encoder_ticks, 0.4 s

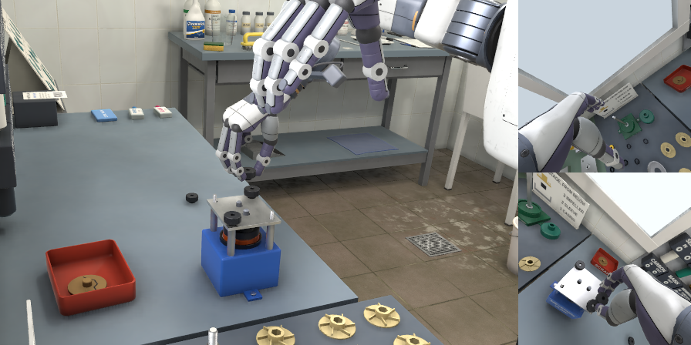R joints 108 63 -116 129 -126 63 -106, 491 -224 171, 0 0 -100, 100 7 0, 16, tips 14 31 124, 24 62 125, 7 62 125, -10 42 56, -22 42 51. L joints 102 35 -72 101 71 -97 62, 572 116 391, 0 0 -100, -100 0 0, 96, tips 15 12 123, 21 -106 124, 4 -106 125, -13 -107 122, -28 -104 102. Torso joints 740. Base. Camera 819 528 505, -39 -84 -38, -92 39 6
3278,2762,730,3519,612,2762,839,16,14,31,124,24,62,125,7,62,125,-10,42,56,-22,42,51,3214,2441,1229,3192,2855,946,2749,96,15,12,123,21,-106,124,4,-106,125,-13,-107,122,-28,-104,102,740,0,0,2048

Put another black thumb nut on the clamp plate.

3253,2646,743,3520,604,2726,845,2,17,52,117,22,51,121,6,53,121,-11,43,56,-22,42,51,3214,2441,1229,3192,2854,946,2750,96,15,12,123,21,-106,124,4,-106,125,-13,-107,122,-28,-104,102,741,0,0,2048
